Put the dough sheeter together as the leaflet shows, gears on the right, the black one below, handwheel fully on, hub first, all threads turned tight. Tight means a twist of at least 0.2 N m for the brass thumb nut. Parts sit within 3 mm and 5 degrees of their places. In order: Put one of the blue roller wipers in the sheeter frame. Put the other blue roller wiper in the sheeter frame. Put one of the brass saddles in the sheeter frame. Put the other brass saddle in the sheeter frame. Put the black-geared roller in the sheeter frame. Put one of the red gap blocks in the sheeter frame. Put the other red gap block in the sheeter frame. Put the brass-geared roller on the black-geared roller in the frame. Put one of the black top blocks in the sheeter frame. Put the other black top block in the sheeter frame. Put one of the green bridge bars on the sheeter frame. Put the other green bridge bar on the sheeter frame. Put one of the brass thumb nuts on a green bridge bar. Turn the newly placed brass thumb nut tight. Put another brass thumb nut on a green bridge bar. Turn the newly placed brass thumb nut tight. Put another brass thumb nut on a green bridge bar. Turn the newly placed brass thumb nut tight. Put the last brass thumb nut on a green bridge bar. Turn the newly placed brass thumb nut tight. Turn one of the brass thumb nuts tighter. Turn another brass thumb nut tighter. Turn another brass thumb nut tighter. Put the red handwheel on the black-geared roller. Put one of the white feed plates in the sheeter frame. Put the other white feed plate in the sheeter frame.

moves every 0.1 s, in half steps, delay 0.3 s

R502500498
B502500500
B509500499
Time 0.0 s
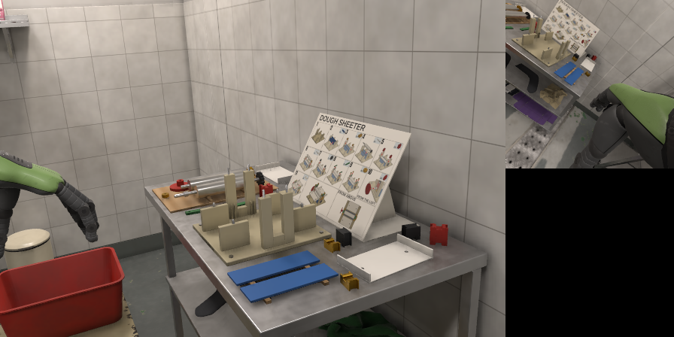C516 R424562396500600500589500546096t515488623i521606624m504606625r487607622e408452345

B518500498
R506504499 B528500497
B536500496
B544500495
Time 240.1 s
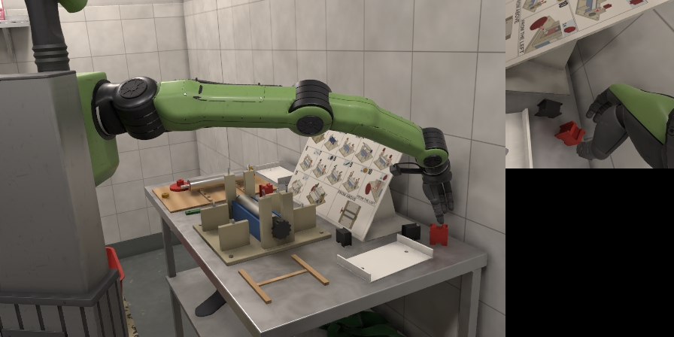C516 R608612512523597492533500595045t515517624i521577625m504577625r487578622e527536477

R500534498e500536502
R500518498e500520502
hold
hold
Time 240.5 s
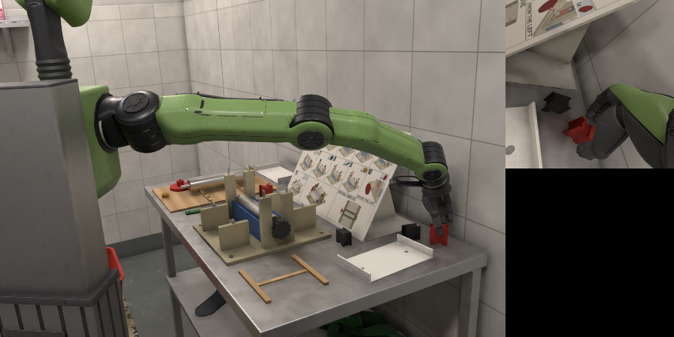C516 R608619512523597492533500595045t515517624i521577625m504577625r487578622e527543477

hold
hold
Rt500502500i500498500m500498500r500498500
Rt500510500i500490500m500490500r500490500
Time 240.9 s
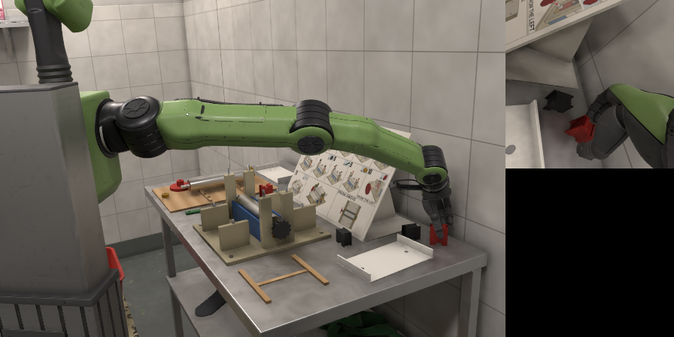C516 R608621512523597492533500595045t515517624i521577625m504577625r487578622e527546478

R498500498t500512500i500488500m500488500r500488500
Rt500511500i500488500m500488500r500488500
Rt500502500i500498500m500499500
Rt501508498i500495499m500498499r500494500
Rt502516495i500492497m500497498
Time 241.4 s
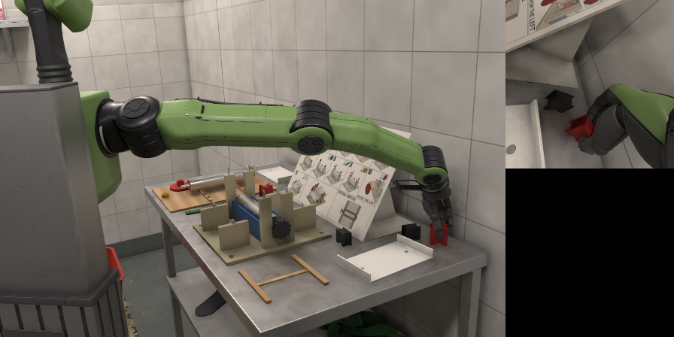C516 R608621512523597492533500595022t515528624i521565626m504565625r487566622e527546478

Rt502518494i499489496m501495498
Ri499488496m501494498
Rt501516495m500493498r500499500
hold
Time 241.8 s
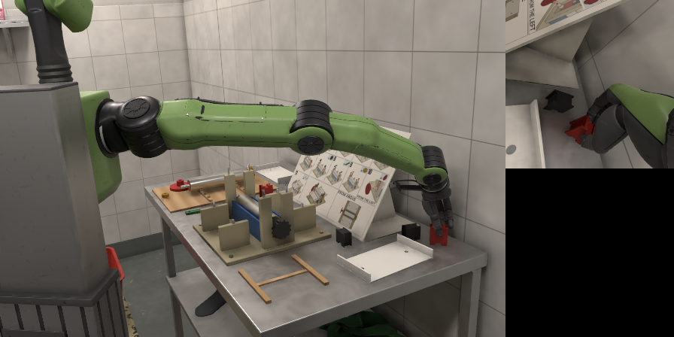C516 R608621512523597492533500595019t515531624i521564625m504565625r487561622e527546478

Rm500494498
hold
hold
R498494498
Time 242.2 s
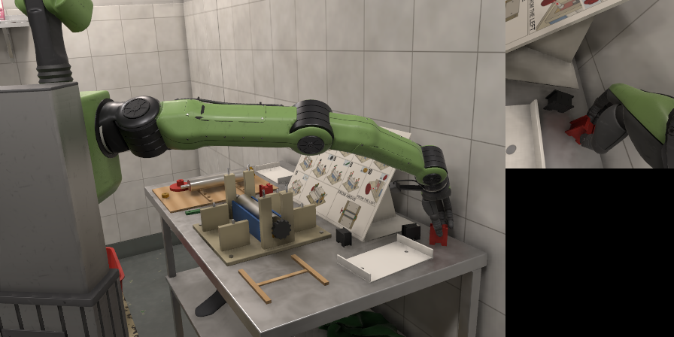C516 R608621512523597492533500595019t515531624i521564625m504565625r487559622e527546478

R498486498e500486500
R498474498e500476500
R498462498e500464502
R498452498e500456502
R497444497e501452504
R497444497e501454504
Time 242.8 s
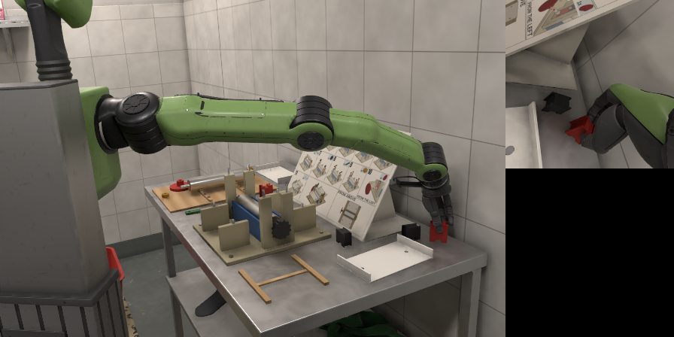C516 R608618512523597492533500595019t515531624i521564625m504565625r487559622e527543478

R498450498e500454502
R496454499e500456502
R495454497e500456502
R495456497e500456500
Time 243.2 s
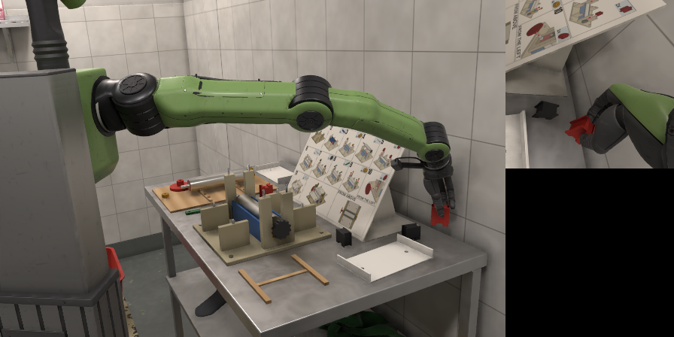C516 R608606512522597492532500595019t515531624i521564625m504565625r487559622e527532478

R495454497e500456502
R495452497e500456502
R498454498e500456502
R496454499e500456502
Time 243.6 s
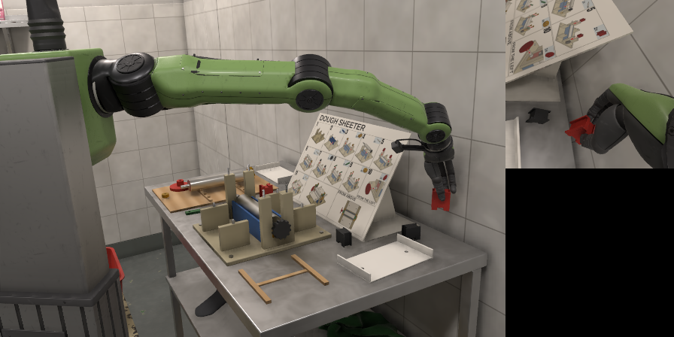C516 R608596512522597492532500595019t515531624i521564625m504565625r487559622e527522478

R495454497e500456502
R495456497e500456500
R495462497e500458498
R497472497e500466498
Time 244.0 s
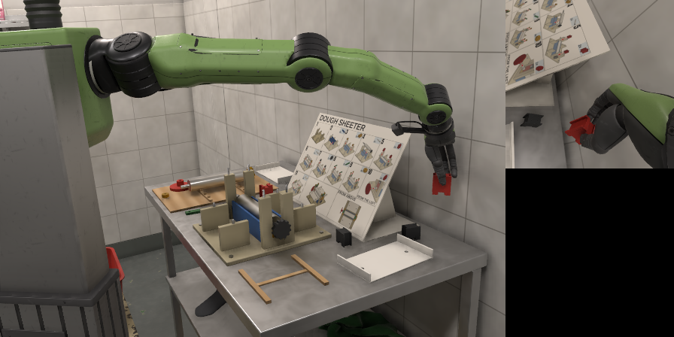C516 R608586512522597492532500595019t515531624i521564625m504565625r487559622e527512478

R497486497e500482500
Re500496502
hold
Rt500516495
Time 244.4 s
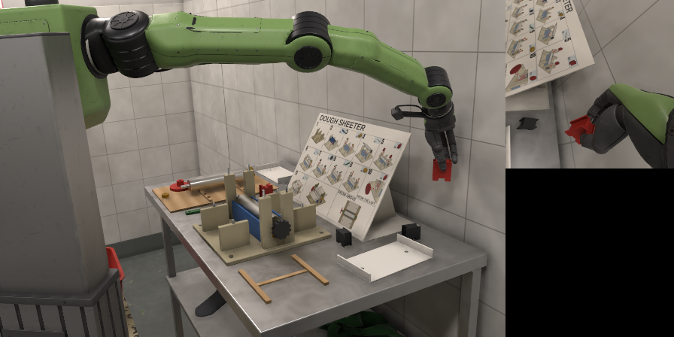C516 R608578512523597492533500595019t515531624i521564625m504565625r487559622e527503477

hold
hold
R492490502501494504500
R485480505504488507500
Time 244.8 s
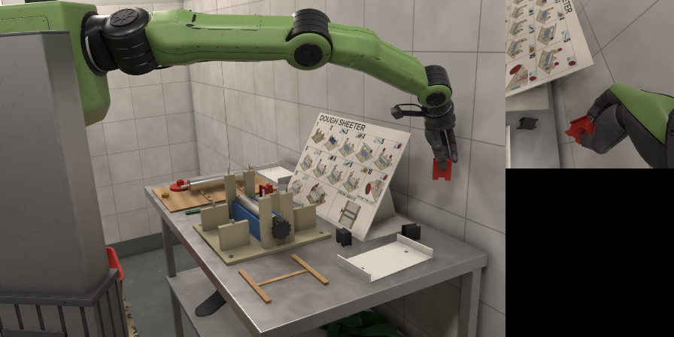C516 R608578512523597492533500595019t515531624i521564625m504565625r487559622e527503477

R476466511505480513500
R465454516506472517500
R457444519508470519500
R454438522508468519500
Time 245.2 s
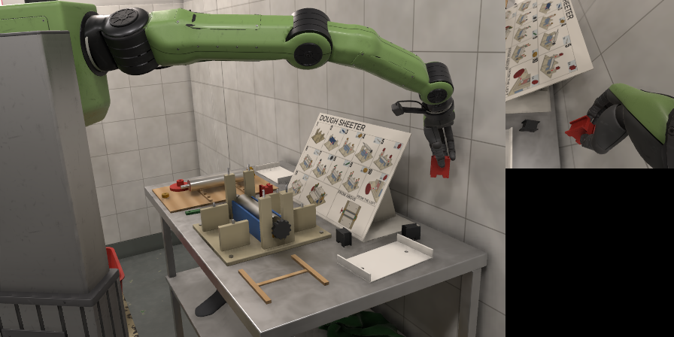C516 R606575513519598495527499596019t515531624i521564625m504565625r487559622e527502478

R449442529506468519500
R443450539506468519500
R438470554508468517500
R433492568507470513500
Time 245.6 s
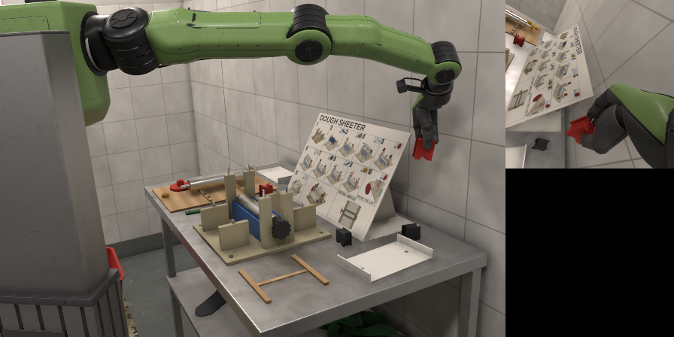C516 R597563518506600503504496600019t515531624i521564625m504565625r487559622e527499482

R430512574504472509500
R428524577504476507500
R428530575503480503500
R427530571504482501500
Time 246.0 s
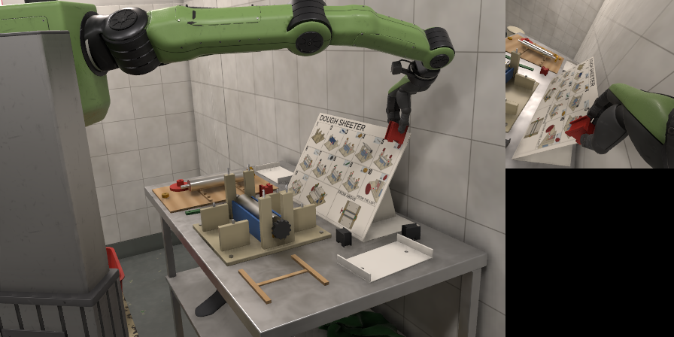C516 R585558530495600508484492598019t515531624i521564625m504565625r487559622e527496485

R429526562504482499500
R435520551504486499500
R447514538502490500500
R460510523502492500500
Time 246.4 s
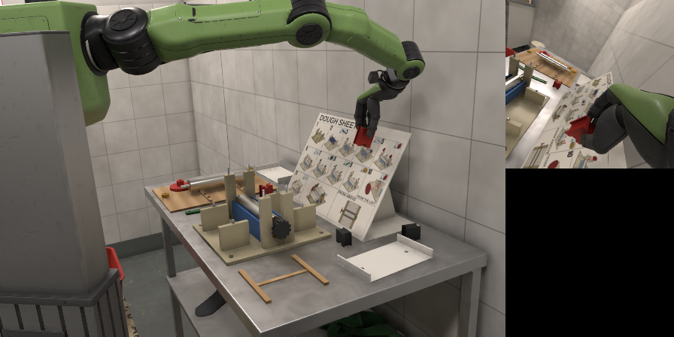C516 R569565547490599508468489594019t514531624i521564625m504565625r487559622e527492488

R474506512502494500500
hold
hold
hold
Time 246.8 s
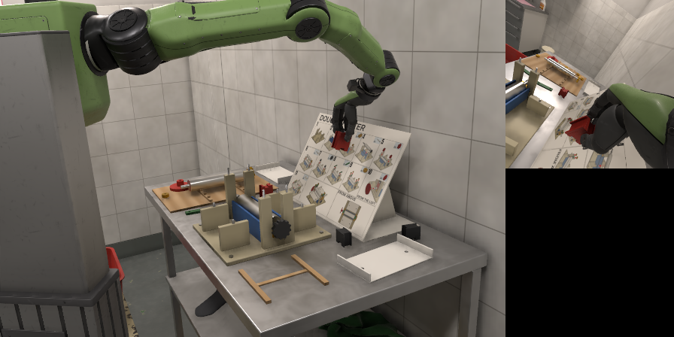C516 R557569557490599508459488590019t514531624i521564625m504565625r487559622e527490491

hold
hold
R499496496
hold
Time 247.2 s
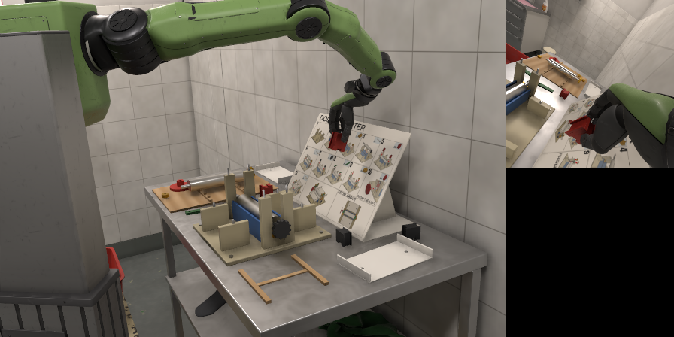C516 R556569557490599509458488590019t514531624i521564625m504565625r487559622e527490491

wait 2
B500500495
B500500484
B500500469
B500500455
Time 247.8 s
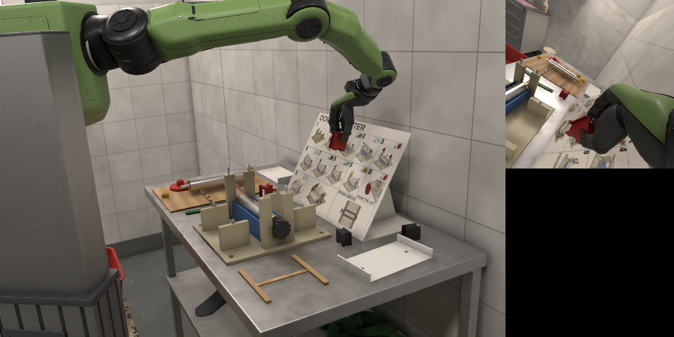C516 R557569557490599509458488590019t514531624i521564625m504565625r487559622e527490491

R500498492t502516495i500489497m500493497 B500500443
R500498492 B500500435
B500500430
R497498495 B500500430
